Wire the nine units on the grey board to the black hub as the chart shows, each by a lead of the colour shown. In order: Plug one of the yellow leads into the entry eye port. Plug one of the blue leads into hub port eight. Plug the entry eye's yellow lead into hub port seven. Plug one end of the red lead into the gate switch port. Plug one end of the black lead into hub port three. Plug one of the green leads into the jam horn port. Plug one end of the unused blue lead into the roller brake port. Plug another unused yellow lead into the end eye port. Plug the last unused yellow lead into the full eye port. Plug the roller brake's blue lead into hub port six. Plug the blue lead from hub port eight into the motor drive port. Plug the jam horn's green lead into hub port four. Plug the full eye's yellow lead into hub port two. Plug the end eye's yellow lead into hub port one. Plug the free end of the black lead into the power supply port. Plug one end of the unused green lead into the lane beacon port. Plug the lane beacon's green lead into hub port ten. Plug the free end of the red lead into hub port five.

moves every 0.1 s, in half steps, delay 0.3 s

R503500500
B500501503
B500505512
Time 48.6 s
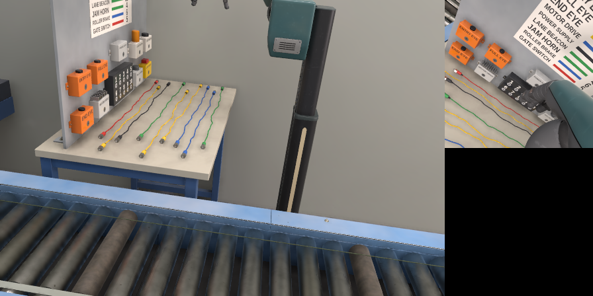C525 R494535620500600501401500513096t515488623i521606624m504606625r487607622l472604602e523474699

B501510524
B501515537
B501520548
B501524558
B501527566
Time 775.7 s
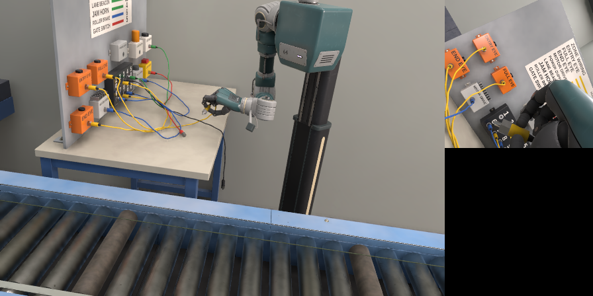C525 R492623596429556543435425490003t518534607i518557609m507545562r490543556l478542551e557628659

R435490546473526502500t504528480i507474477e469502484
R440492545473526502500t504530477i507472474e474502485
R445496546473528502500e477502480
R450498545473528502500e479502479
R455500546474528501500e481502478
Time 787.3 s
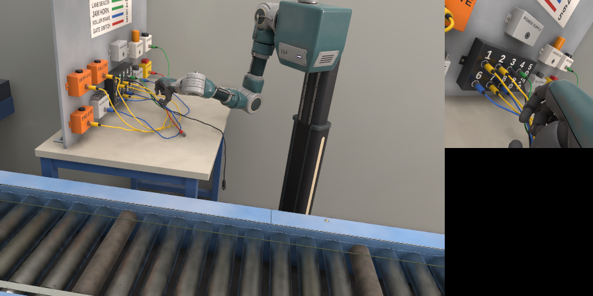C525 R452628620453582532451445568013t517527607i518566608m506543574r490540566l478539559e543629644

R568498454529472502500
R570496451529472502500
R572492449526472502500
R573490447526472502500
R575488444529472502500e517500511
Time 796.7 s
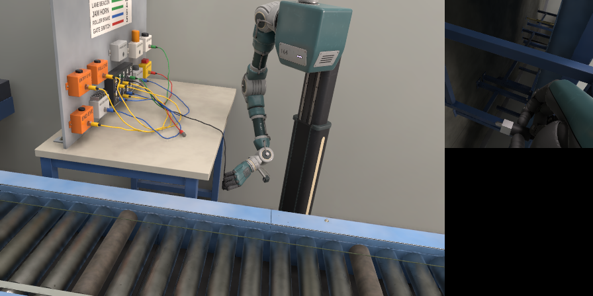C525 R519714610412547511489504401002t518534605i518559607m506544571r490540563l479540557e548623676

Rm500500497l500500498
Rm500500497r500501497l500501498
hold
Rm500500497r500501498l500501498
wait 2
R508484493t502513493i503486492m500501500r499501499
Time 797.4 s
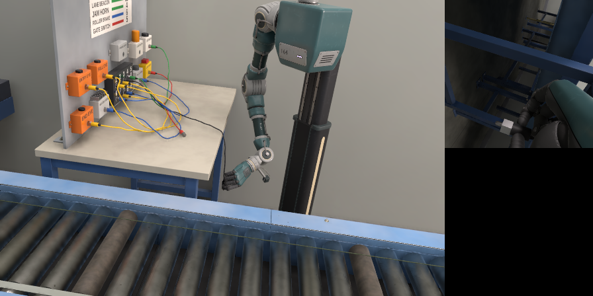C525 R519714610412547511489504401002t518535606i518559607m506544565r490541558l478541553e548623676

R517464488t503523486i505478485r499502500
R523438480497504500500t505529479i507474479
R522418474493510502500i507473478r500501500
R517412468485518503500t504530477i507472476m500500499r500501499
R511416468479524504500
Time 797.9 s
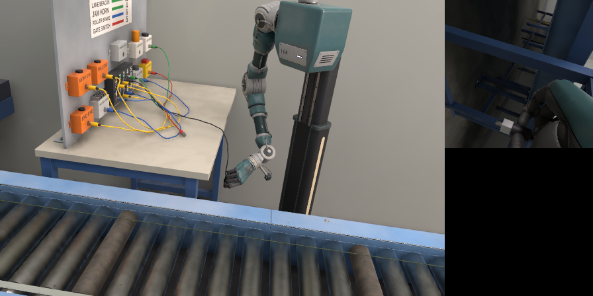C525 R522707608412547512488503401002t518535606i518559608m506545564r490543557l478541552e549621679

R507418470476528505500l500501499e524502495
R506418469475530506500
R504416468475530506500
R503414467475528506500
R500410467474528505500
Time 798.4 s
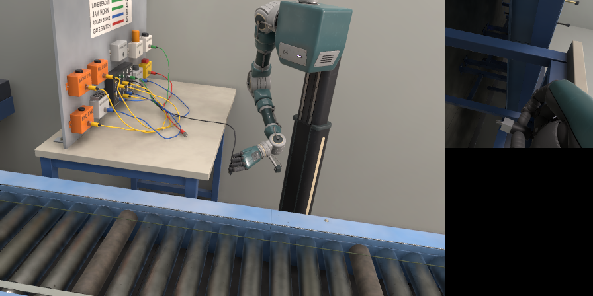C525 R525685601415547521468485406000t518537606i518560608m506545563r490543556l478542551e555620681

R496408469474528505500
R489406469474528505500
R480402470474528508500
R468400476472526507500
R455400483474526505500e498510473
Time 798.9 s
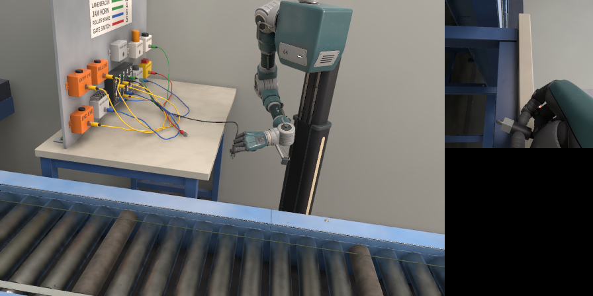C525 R524662593420551531447463424000t518537606i518560608m506545563r490543556l478542551e564622676

R439408494475524503500t505527478i508470475
R427418500475524503500
R417432510474524505500
R409442516473522502500
R404452527473522502500
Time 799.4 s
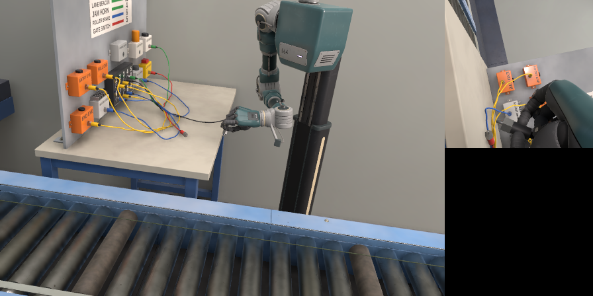C525 R511637591426556536434445449000t518537606i518560608m506545563r490543556l478542551e564624669

R403460534472524501500
R408464541472524501500e462506494
R418462545470524500500e465504496
R428464548471524498500e471502498
R436466551471524498500
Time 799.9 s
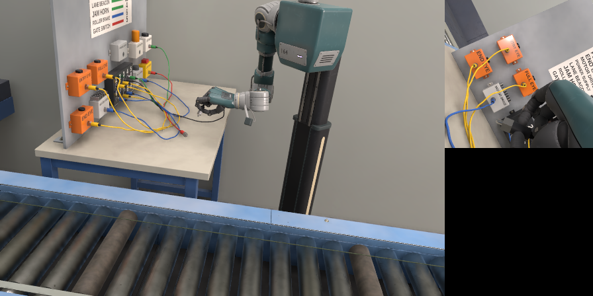C525 R487625598433565536426436479000t518537606i518560608m506545563r490543556l478542551e555626666

R444468553471524498500
R450468552471524498500
R456470552471524495500
R460472552471526495500e484502488
R466474552470526497500e484502485
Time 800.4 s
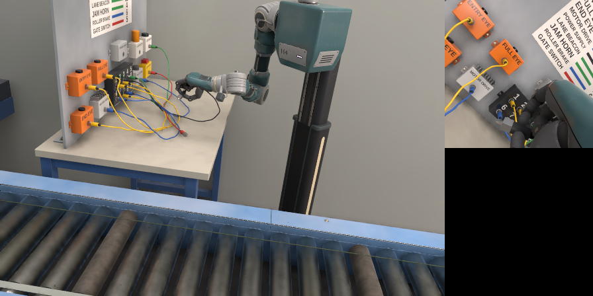C525 R470617612442576530424436513000t518537606i518560608m506545563r490543556l478542551e550627665

R470476550472526497500e485504481
R472476549472524497500e485506476
R475476549472524497500e482504474
R478478549472526497500e479504471
R479478547471526495500
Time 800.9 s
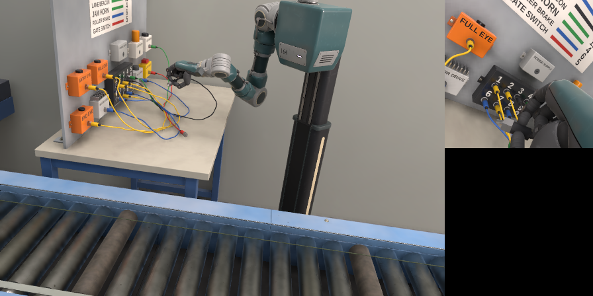C525 R461611625451585520428447545000t518537606i518560608m506545563r490543556l478542551e546628660

R480480545472526497500
R480480545474526495500
R480482543474526495500
R480482543474526495500
R478484541474526495500e452492471
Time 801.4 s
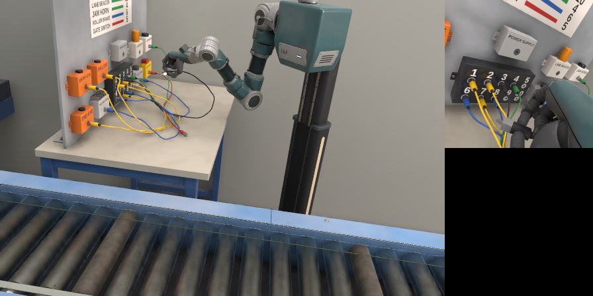C525 R455606637458590508440466572000t518537606i518560608m506545563r490543556l478542551e540628651

R480484540474526495500e448488473
R478486539472526497500e446486472
R479486537471528495500i508470474e446484469
R478488536472528494500e443480469
R475488536475528493500e444474455
